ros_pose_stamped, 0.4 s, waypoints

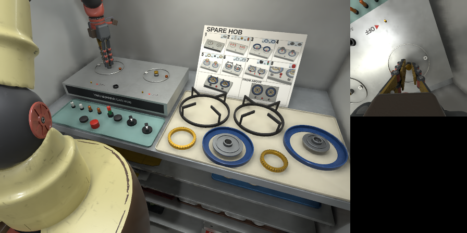R 726 242 924, 0 1 -100, 50 87 1, 17. Base. Camera -120 -295 1381, 73 17 -66, 22 -98 -1
pose: {position: {x: 0.7264, y: 0.2423, z: 0.9237}, orientation: {x: -0.258, y: -0.966, z: -0.003, w: 0.001}}
gripper: {position: 0.0168}
base: {forward: 0.0000, left: 0.0000, turn_left: 0.000}

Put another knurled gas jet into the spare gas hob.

pose: {position: {x: 0.7279, y: 0.2447, z: 0.9197}, orientation: {x: -0.500, y: -0.866, z: -0.001, w: 0.003}}
gripper: {position: 0.0071}
base: {forward: 0.0004, left: 0.0001, turn_left: 0.000}
